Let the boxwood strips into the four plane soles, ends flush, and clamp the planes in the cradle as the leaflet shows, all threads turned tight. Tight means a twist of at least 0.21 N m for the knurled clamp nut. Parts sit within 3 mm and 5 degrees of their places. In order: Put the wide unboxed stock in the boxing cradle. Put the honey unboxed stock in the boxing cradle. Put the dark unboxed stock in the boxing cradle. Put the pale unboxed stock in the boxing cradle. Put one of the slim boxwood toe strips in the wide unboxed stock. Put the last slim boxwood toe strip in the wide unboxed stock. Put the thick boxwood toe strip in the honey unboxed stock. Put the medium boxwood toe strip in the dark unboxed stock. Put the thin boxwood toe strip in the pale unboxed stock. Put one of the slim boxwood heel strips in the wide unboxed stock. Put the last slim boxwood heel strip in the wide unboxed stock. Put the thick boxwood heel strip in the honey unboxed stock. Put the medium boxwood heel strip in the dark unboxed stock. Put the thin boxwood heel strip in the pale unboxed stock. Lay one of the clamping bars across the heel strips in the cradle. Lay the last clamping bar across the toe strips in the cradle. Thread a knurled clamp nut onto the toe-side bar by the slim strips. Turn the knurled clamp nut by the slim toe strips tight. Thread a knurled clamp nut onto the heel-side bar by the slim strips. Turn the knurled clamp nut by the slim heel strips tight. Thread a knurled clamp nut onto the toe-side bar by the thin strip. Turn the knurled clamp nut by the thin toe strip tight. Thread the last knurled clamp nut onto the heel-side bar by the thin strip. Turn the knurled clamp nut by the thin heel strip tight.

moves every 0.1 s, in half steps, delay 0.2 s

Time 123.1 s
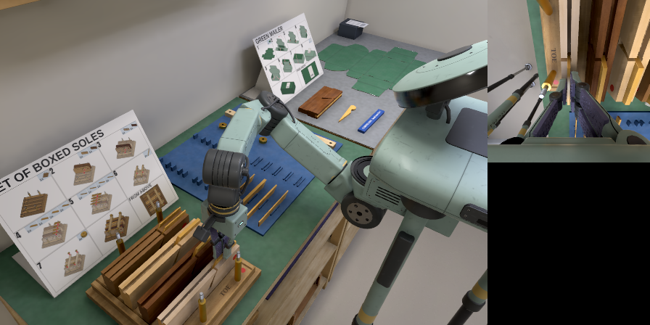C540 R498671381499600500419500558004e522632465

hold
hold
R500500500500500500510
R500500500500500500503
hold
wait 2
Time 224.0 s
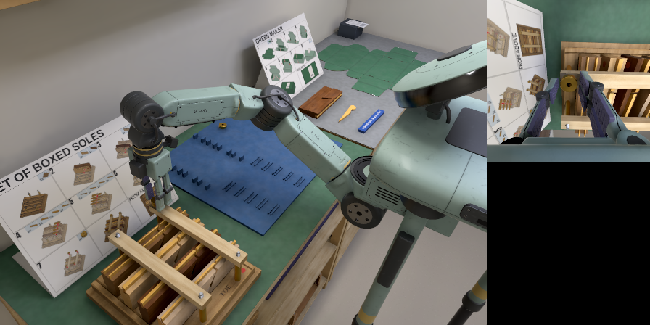C540 R454661413500600500583500444037e524626464

R500502500500394500500
R500502500500386500500
R500500500500386500500
R501500498501386498500
R501500498501386498500
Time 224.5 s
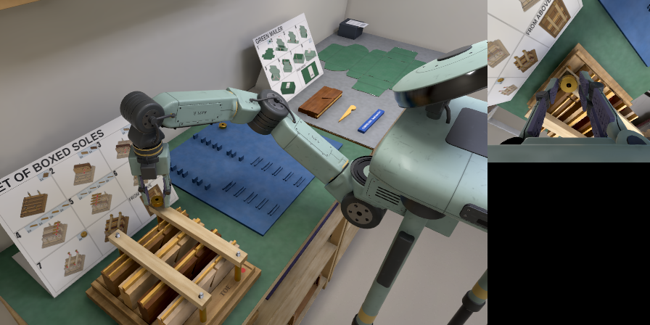C540 R454661413500600500598500522037e522630465

R501500498500384500500
R500500500500386500500
R499500502500386500500
R500502500500384500500
R500500500500384500500e489522501
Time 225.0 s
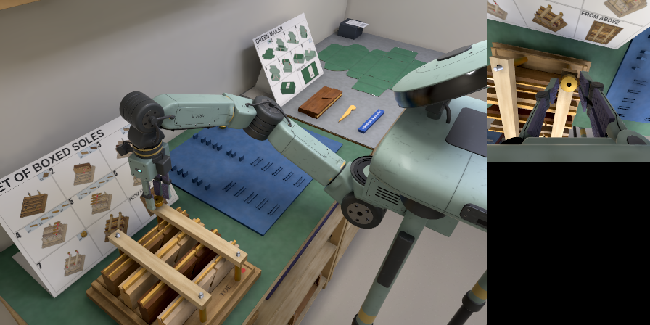C540 R454661412500600500531500595037e519635465

R501500498500386500500e494508498
R500500500500386500500e502496501
R502500501500386500500
R501500502501386498500
R500502500501388498500e502496499
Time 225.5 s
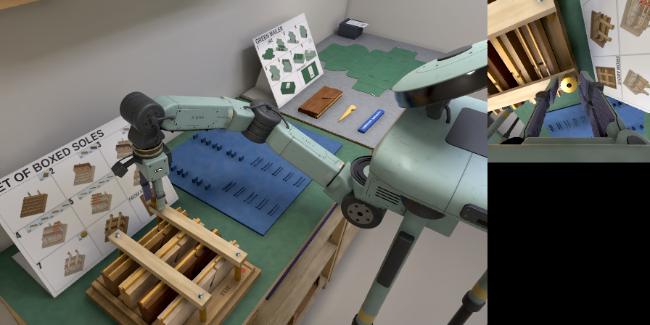C540 R454661412500600500433500574037e518638465

R498500499498388499500
R500498500498386499500
R500500500500386500500e502496501
R500502500500384500500
R502498501500384500500
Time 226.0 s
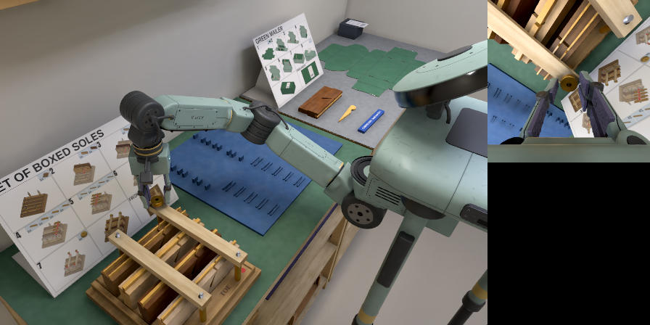C540 R454661413500600500402500480037e517639465

R499500502500386500500e496506499
R498502499500386500500e504488499
R500500500500386500500
R500498500500386500500
R499500502500386500500
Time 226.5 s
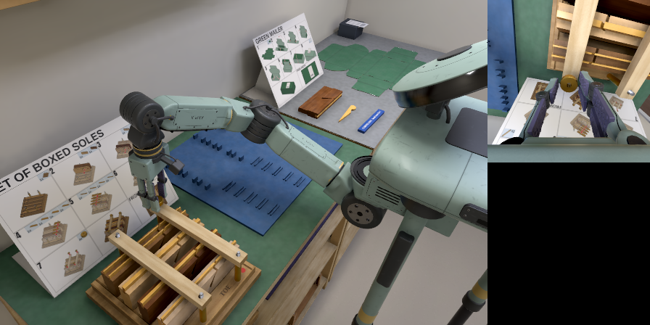C540 R454662413500600500469500405037e518638465

R498502499500388500500
R500500500500424500500
R501500498500468500500
R500500500
R500500500500500500487
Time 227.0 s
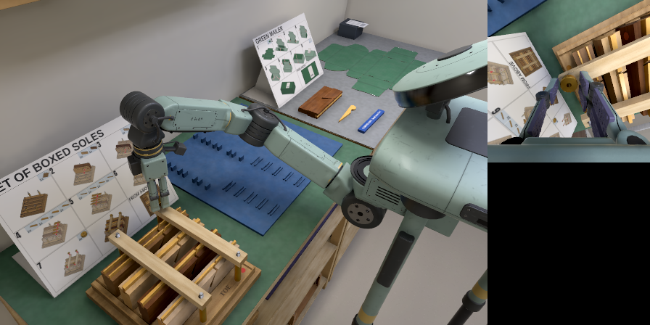C540 R454661413500600500551500414037e516641465

hold
hold
hold
hold
hold
